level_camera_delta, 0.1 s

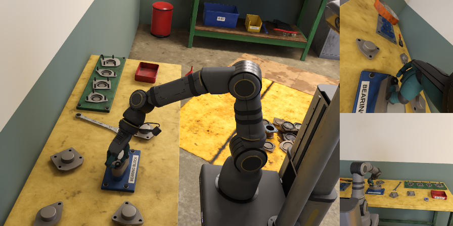R -82 767 767, -1 100 -2, -65 -2 -76, 16, tips 14 20 91, 14 59 92, 5 37 62. Base. Camera 836, 6 58 81, 99 -11 0

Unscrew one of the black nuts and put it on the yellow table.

R501501502500558501501t500500500i500500500m500500500 B500500500
